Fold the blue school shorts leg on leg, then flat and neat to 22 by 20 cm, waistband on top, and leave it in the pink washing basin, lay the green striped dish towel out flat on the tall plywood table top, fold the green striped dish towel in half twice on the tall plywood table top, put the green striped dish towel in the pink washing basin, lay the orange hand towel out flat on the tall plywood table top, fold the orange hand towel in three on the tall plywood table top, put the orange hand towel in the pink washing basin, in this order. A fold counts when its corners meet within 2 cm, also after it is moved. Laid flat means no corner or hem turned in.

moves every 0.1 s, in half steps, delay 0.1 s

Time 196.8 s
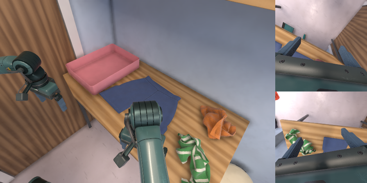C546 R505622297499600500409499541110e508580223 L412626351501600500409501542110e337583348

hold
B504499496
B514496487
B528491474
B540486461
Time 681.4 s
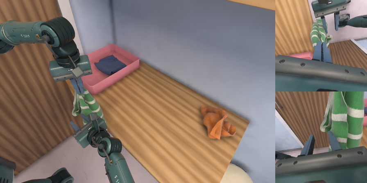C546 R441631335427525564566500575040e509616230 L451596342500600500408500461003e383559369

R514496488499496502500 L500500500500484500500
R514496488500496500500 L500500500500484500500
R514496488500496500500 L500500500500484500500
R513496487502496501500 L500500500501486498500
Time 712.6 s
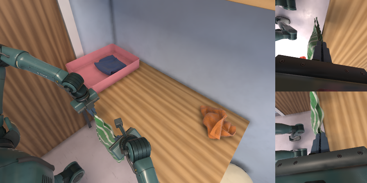C546 R482652324461576552570487570002e521623224 L449652357516599502570487571003e370578372

R504538516499500502500 L499538518496500502500
R510534515496500502500 L505534515
R511530516 L511532516499500502500
R516526519498500503500 L516528519498500503500
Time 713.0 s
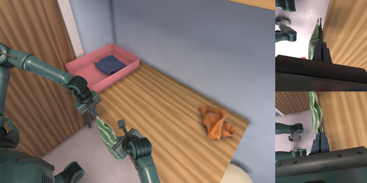C546 R483659328460576551570490571002e522626227 L450660360515599500570490571003e372582375

R523524523498500503500 L522524525495498504500
R529522529495500504500 L526522530
R530518532 L530518532498500503500
R532512533499500502500 L532514533498500503500
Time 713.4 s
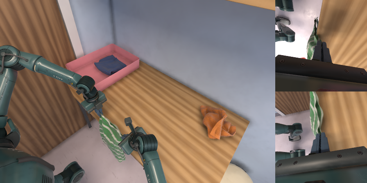C546 R489664334458576549570494571002e522628233 L456665366512599497570493571003e378586377

R532508533499500502500e499500529 L532510533
R530506532e499494529 L530506532
R530504532e499498529 L531504530
R527502528 L527502528
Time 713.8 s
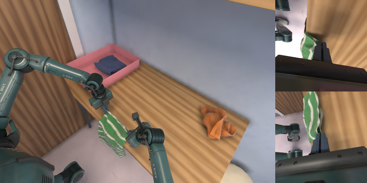C546 R495666340457576548570495571002e522628239 L462666373511599497570495572003e384590378

R523500523 L523502523
R518500517 L516500519
R513500513 L513500513
L508500507
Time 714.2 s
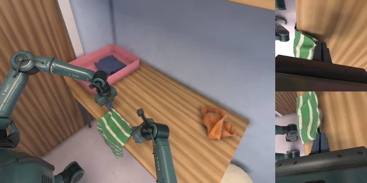C546 R500666344457576548570494571002e522629243 L466666377511599496570495572003e387592378

R502500504
hold
R500500500
hold
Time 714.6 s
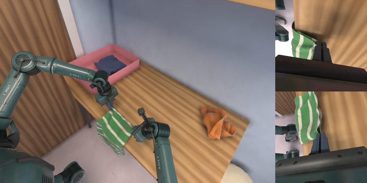C546 R500666345457576548570494571002e522629243 L467666377511599497570494572003e388592378

hold
hold
hold
hold
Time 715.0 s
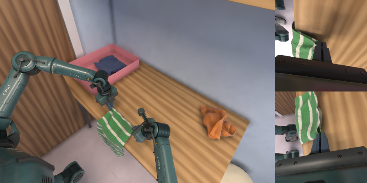C546 R500666344457576548570494571002e522629243 L466666377511599497570494572003e388592378

hold
hold
hold
hold
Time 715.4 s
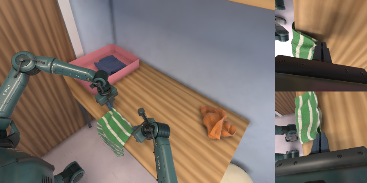C546 R500666344457576548570494571002e522629243 L466666377511599497570494572003e388592378

hold
R504500505 L504500505
R510500511 L510502511
R516502516 L516502516
R521502520501500498500 L520502521501500498500
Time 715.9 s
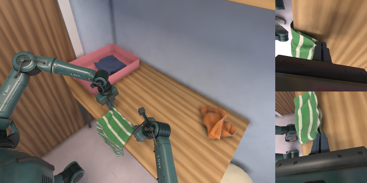C546 R501666346457576548570494571002e521629245 L468667379511599497570495572003e389593378

R526502527504500498500 L526500527504500498500
R532500533504500498500 L530502532504500498500
R535500535504500498500 L532502536504500498500
R533500534502500497500 L534502537503500495500
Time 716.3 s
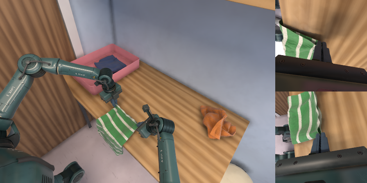C546 R507666352458576549570492571002e520630251 L473667384513599498570492571003e394596377

R533500534505500496500 L534500537505500496500
R534498537506500494500 L534500537506500494500
R534498537507502492500 L533498534507500492500
R534496537508502491500 L535496535510500492500
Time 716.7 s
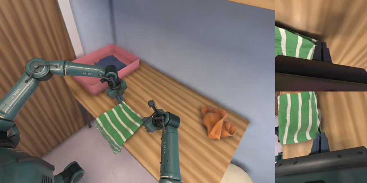C546 R514666359460576552569488571002e518630259 L481667392516599501569488571003e399600377

R535494535510500492500 L535494535510500492500
R533492534510500492500 L535492535508500491500
R532492536510500492500 L532492536508500491500
R532490536510500492500 L533490534510500492500
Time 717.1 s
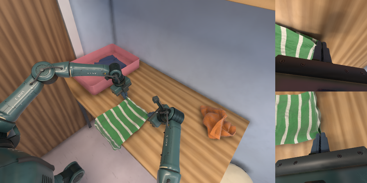C546 R521665366465575556568479570002e516630266 L488665399522597507569479570003e404604375

R533488534511500490500 L533488534511500490500
R532484533513502487500 L532484533514500488500
R532480533513502487500 L530482532514500488500
R530478532513500487500 L531480530513500487500
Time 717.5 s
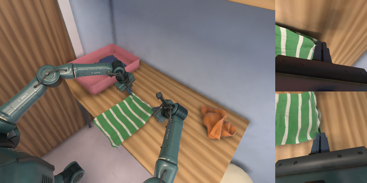C546 R528662373471573562566468568002e512629272 L495663406529594515567468567003e408606373

R526480527512500488500 L527482528512500488500
R520484521510500492500 L522482522511500490500
R516486516509500493500 L516486516507500492500
R512490512 L510490511505500496500
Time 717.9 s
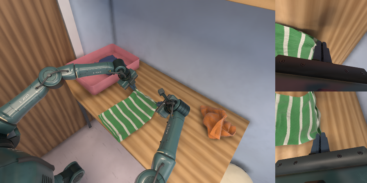C546 R533659378476570567564459565002e510627277 L500659412537590522564458565003e410607372

R506494506502500497500 L506496506
L503498502501500498500
hold
hold
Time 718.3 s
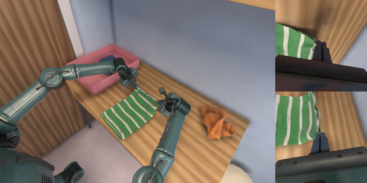C546 R535657380477569569563456565003e509627278 L501658413538590523563457564003e410607371

hold
hold
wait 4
R496494495501498505500 L496494495499500502500
R489486491504496509500 L489488491498500503500
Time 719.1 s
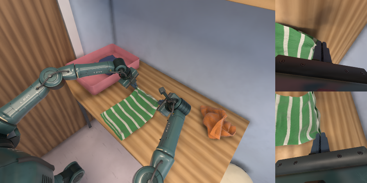C546 R534657379476569569563457565003e509627277 L501658412538590523563457564003e410606372

R481478484507494516500 L483482485494500506500
R474474477508492521500 L479482480493500508500
R473476475506492525500 L477482479493500508500
R472476474506490525500 L476482478490498508500
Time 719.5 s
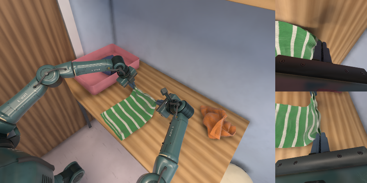C546 R530652375464561571566463566003e513629272 L497654409533592519565463566003e408603372

R469478474509490524500 L474486477489498510500
R470480473509492524500 L473488475489500510500
R468482472510492527500 L472490474489500510500
R467484473508492526500 L472492476489500510500
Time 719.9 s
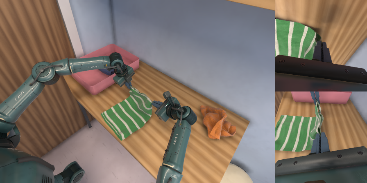C546 R523648370450548572568471568003e516633265 L491651404527596512567472569003e405600373

R473490479507494520500 L479494480490500508500
R481492484505494515500 L483496485493500508500
R491496492
hold
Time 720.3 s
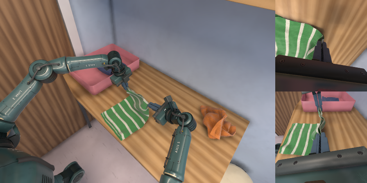C546 R519646366442540571568476569003e517637262 L487650400522597508568479570003e404598373

L500500500
R500500500
hold
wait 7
R496492495498502499500 L496494495e495490497
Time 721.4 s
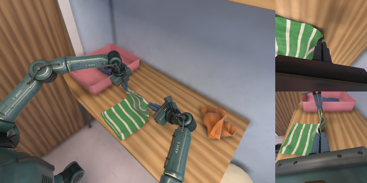C546 R519646366442540571568476569003e517637261 L487650400522597508568479570003e404598373

R489486491494502499500e508482484 L489486491497500501500e490482497
R482476483489502496500 L482474487496500502500
R478468478484502492500 L476466481
R474460473480504490500 L472456474498500503500
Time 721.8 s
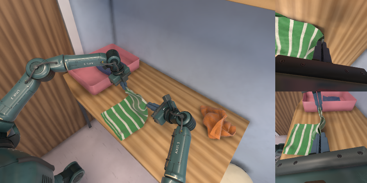C546 R516642364444545570569478569002e519632257 L485647398521598506569481570003e400594372

R469452470477504488500 L466450471495500504500
R466448468475506487500 L465446469494500506500
R465446465475506487500 L464446467494500506500
R465444465478504489500 L462442466495500504500
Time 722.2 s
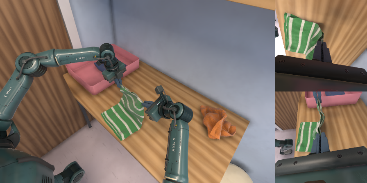C546 R510632358451560563570484570002e519620254 L478636392518598504569485571003e394587371

R466444468484502492500 L462442466495500504500
R465442469487500495500 L461440467495500504500
R465442469489500496500 L462440466495500504500
R465442469490500497500 L462442466495500504500
